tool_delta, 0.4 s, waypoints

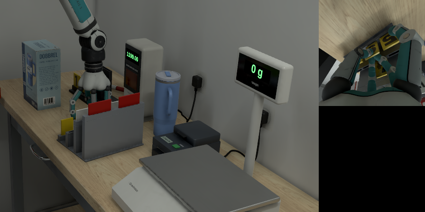R -172 717 1654, 5 100 -5, 63 -7 -77, 3, tips 0 -7 146, 67 -22 147, 6 8 144, -6 8 145, -67 -22 147. Camera 791, 2 38 93, 100 -6 0

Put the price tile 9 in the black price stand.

R501497460500500496497t500514490i500501500m492490492r507490493l500501500
